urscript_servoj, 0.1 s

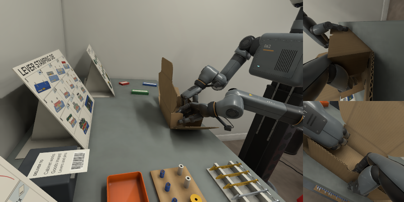R joints 19 13 -36 102 0 -84 53, 559 -54 26, -7 11 -99, 99 -14 -8, 0, tips 16 33 123, 24 48 123, 6 48 122, -13 48 121. L joints 27 30 -36 91 62 -35 -91, 669 50 33, 81 -15 -57, 18 98 0, 0, tips 14 -42 122, 24 -56 125, 6 -54 125, -13 -52 121. Torso joints 643. Base. Camera 1037 574 369, -35 -86 -38, -94 33 11
servoj([0.3377, 0.2248, -0.6317, 1.7738, 0.0068, -1.4699, 0.9300]) # right
rq_move(255) # right
set_thumb([0.016, 0.033, 0.123]) # right
set_index([0.024, 0.048, 0.123]) # right
set_middle([0.006, 0.048, 0.122]) # right
set_ring([-0.013, 0.048, 0.121]) # right
servoj([0.4730, 0.5227, -0.6260, 1.5953, 1.0763, -0.6134, -1.5924]) # left
rq_move(255) # left
set_thumb([0.014, -0.042, 0.122]) # left
set_index([0.024, -0.056, 0.125]) # left
set_middle([0.006, -0.054, 0.125]) # left
set_ring([-0.013, -0.052, 0.121]) # left
set_torso([0.643])
set_base([0.000, 0.000, 0.0000])

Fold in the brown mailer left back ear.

servoj([0.3467, 0.2215, -0.6296, 1.7564, 0.0131, -1.4672, 0.9289]) # right
rq_move(248) # right
set_thumb([0.016, 0.031, 0.123]) # right
set_index([0.024, 0.051, 0.123]) # right
set_middle([0.006, 0.051, 0.122]) # right
set_ring([-0.013, 0.050, 0.121]) # right
servoj([0.4818, 0.5156, -0.6358, 1.5464, 1.1239, -0.5971, -1.6472]) # left
set_thumb([0.021, -0.070, 0.108]) # left
set_index([0.023, -0.037, 0.116]) # left
set_middle([0.006, -0.043, 0.119]) # left
set_ring([-0.013, -0.048, 0.119]) # left
set_torso([0.642])
set_base([0.000, 0.000, 0.0002])
